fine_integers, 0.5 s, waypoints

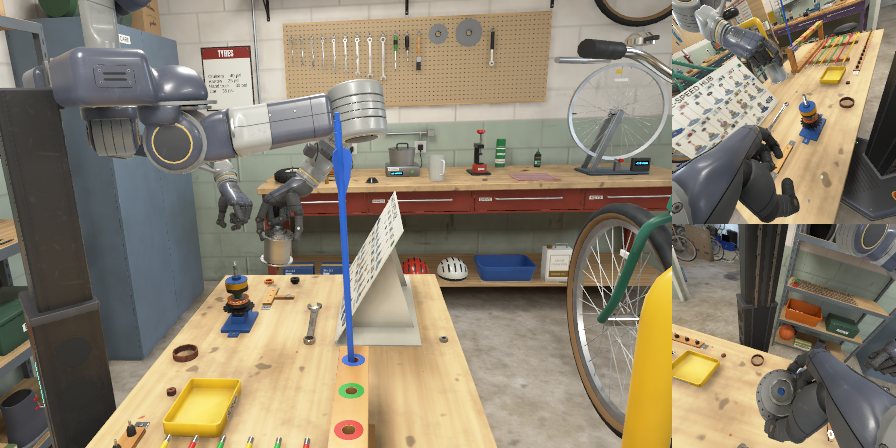R 308 -133 1101, -28 -26 -92, -65 76 -1, 42, tips 15 7 124, 15 84 124, 6 45 63, -10 43 56, -22 42 51. L 336 180 1045, -26 -4 -97, -15 99 0, 17, tips 17 -25 107, 17 -70 108, 7 -43 74, -10 -40 66, -22 -39 60. Base. Camera -221 -1005 1393, 60 76 -26, 78 -63 -3
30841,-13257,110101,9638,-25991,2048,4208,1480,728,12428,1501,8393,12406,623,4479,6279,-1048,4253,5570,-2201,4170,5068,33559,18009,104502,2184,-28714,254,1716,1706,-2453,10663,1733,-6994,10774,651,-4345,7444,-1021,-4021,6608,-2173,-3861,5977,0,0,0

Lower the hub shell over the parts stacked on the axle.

30076,-3151,109992,5439,-27076,1072,2742,1584,2265,12347,1617,7080,12403,625,4485,6276,-1070,4278,5538,-2159,4167,5066,33552,18014,104493,2188,-28718,253,1708,1704,-2461,10661,1730,-6999,10769,652,-4346,7455,-1026,-4017,6599,-2145,-3857,5983,-4,-5,3
